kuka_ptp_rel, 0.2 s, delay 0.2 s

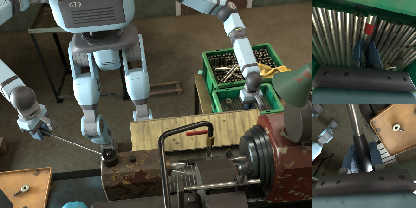R joints 98 22 -109 67 -77 78 -23, 745 -172 446, -1 1 -100, 91 -42 -1, 27. L joints -1 61 -14 77 64 -70 -3, 434 703 127, 0 0 -100, 5 -100 0, 11. Torso joints 482. Camera 1526 246 1325, -70 0 -71, 7 99 -7

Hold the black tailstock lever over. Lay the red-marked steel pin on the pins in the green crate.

R: GRIP(0.0)
L: PTP_REL {A1 -0.08, A2 -0.01, A3 0.02, A4 0.15, A5 -0.08, A6 0.08, A7 0.13}
L: GRIP(28.0)
